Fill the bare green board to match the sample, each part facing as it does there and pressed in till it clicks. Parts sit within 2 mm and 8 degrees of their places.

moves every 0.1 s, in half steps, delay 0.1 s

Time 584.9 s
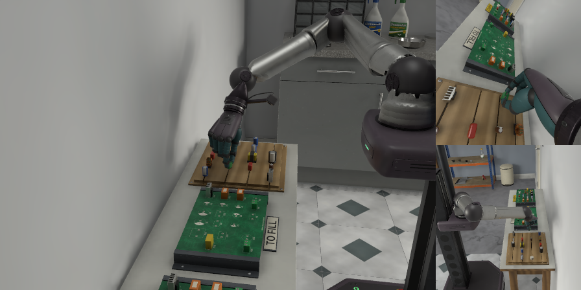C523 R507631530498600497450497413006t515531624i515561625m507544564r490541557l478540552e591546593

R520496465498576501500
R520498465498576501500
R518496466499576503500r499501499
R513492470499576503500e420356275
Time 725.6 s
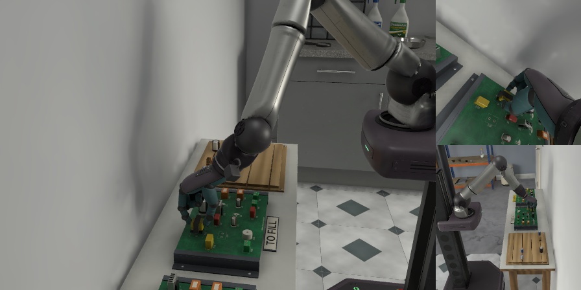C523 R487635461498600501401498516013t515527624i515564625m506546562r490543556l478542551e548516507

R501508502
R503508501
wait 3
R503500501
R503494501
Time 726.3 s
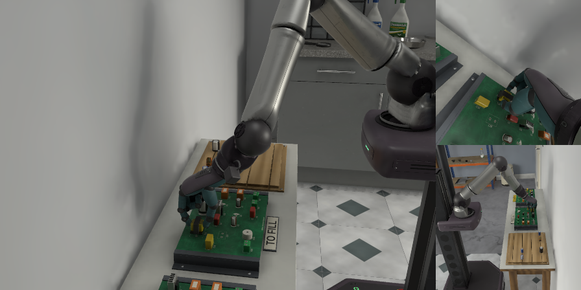C523 R487635461498600501401498516013t515527624i515564625m506546562r490543556l478542551e547517507

R503490501
R502488499
hold
R503492501
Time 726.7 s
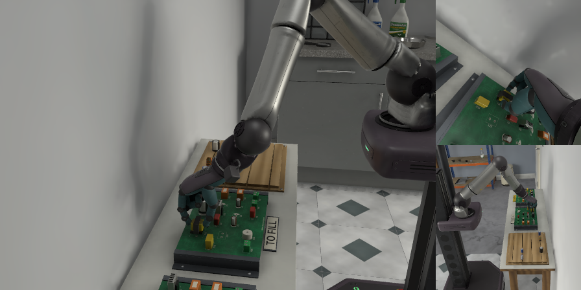C523 R487635460498600501401498516013t515527624i515564625m506546562r490543556l478542551e547516507

hold
hold
hold
R503498501499500498500
R502500499
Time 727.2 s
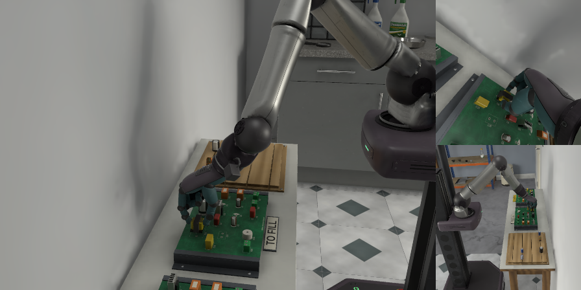C523 R487634460498600501401498516013t515527624i515564625m506546562r490543556l478542551e548516507

R500504500
R501508502
R501510502
R503510501
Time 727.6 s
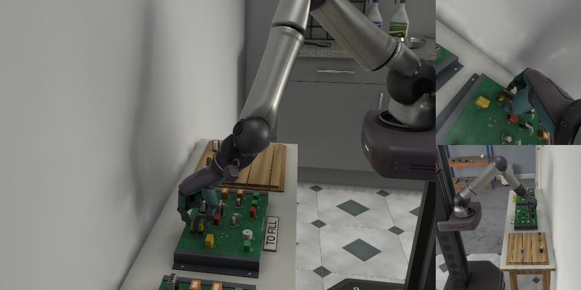C523 R487635460499600500401499516013t515527624i515564625m506546562r490543556l478542551e547517507

R503508501
hold
hold
hold
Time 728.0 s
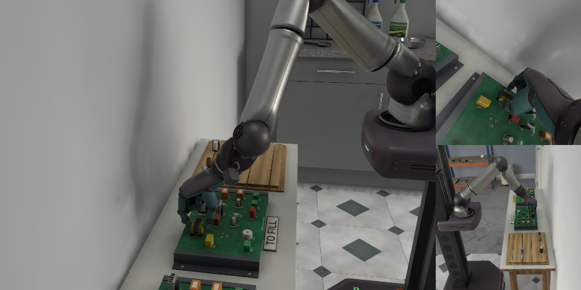C523 R487636460499600501401499516013t515527624i515564625m506546562r490543556l478542551e547518507

R503500501t501512497i502489497
Rt500504499i500496499
Rt500499500i500501500
Rt500497500i500503500
Rt500496500i500504500
hold
Rm500499503r500499502l500499501
Ri500501500m500498507r500497503l501497503
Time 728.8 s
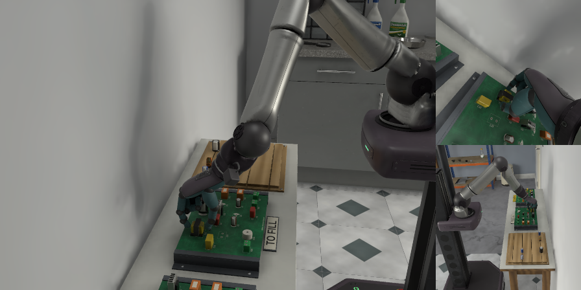C523 R487637460499600500401499516020t514523624i515569625m506546562r490543556l478542551e546518507

R501496502i500501500m500498507r500498506l500499504
R501484502t501500500m500498505r500499504l500499503
R502472506m500499504r500500503l501499505
R512456528m500500502r500500502
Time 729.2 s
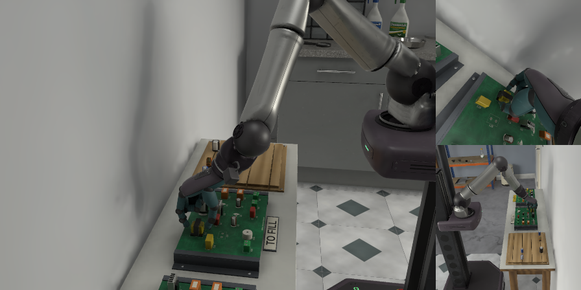C523 R487636460499600500401499516019t515522624i515571625m506542570r490540562l478540555e547517507

R521450558t500504500i500496500m500501503r500500504l501500504
R532458595t500505499i501495499l500500502
R541474620t500503500i500497500m500501502e548450566
R545488633t500504499i500496499
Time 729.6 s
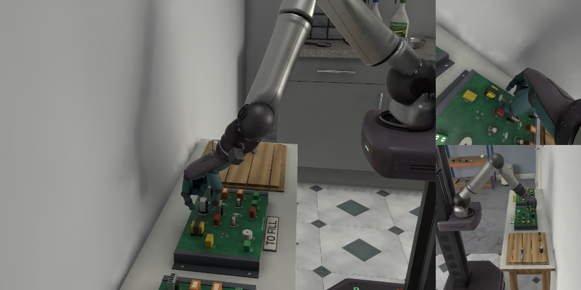C523 R490629467499600500401498516015t515525624i515568625m506543573r490540565l479539559e552510512

R547494639t500500501i500500501
R548498641t500504499i500496499l500500499
R550498642500500500500t500498500i500501500l500501500
R550500642t500499500
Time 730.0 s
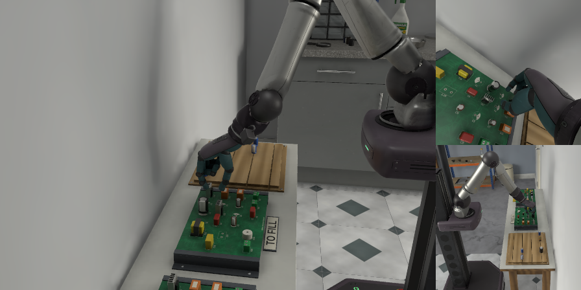C523 R497628492498600500401498516011t515529624i516565625m506543574r490540566l479539559e560504523

R550500642e553482582
R550500640
R550498640l500499500
R550498640501500502500
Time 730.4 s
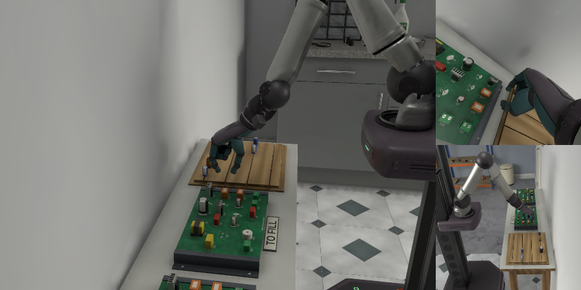C523 R505628515498600500401498516014t515527624i516567625m506543574r490540566l479540560e569500536

R550500640
R548500641
R549500642
R548500641
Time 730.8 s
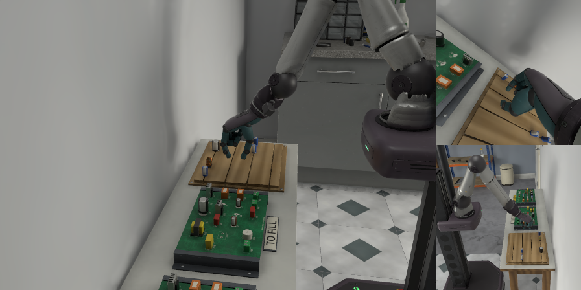C523 R512628537497600501401497516014t515527624i516567625m506543574r490540566l478539560e579500550

R549500642
R548498641
R549498642
R550500640499500503500
